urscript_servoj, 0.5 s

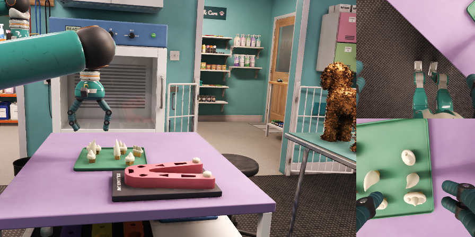R joints 123 56 -84 91 105 -88 -73, 541 -111 114, -1 1 -100, -69 72 1, 75, tips 0 -51 146, 12 41 147, -12 41 147. L joints 145 69 -87 101 -58 98 -26, 456 154 267, 0 0 -100, 0 -100 0, 126, tips 0 75 145, 12 -74 147, -12 -74 147. Torso joints 388. Camera -52 -933 332, 77 61 -18, 62 -78 4
servoj([2.1483, 0.9712, -1.4598, 1.5799, 1.8293, -1.5312, -1.2704]) # right
rq_move(104) # right
set_thumb([0.000, -0.051, 0.146]) # right
set_index([0.012, 0.041, 0.147]) # right
set_middle([-0.012, 0.041, 0.147]) # right
servoj([2.5221, 1.2118, -1.5130, 1.7672, -1.0174, 1.7114, -0.4580]) # left
rq_move(0) # left
set_thumb([0.000, 0.075, 0.145]) # left
set_index([0.012, -0.074, 0.147]) # left
set_middle([-0.012, -0.074, 0.147]) # left
set_torso([0.388])

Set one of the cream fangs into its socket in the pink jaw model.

servoj([2.1424, 0.9638, -1.4602, 1.5722, 1.8190, -1.5225, -1.2788]) # right
rq_move(165) # right
set_thumb([0.000, -0.032, 0.146]) # right
set_index([0.012, 0.027, 0.147]) # right
set_middle([-0.012, 0.027, 0.147]) # right
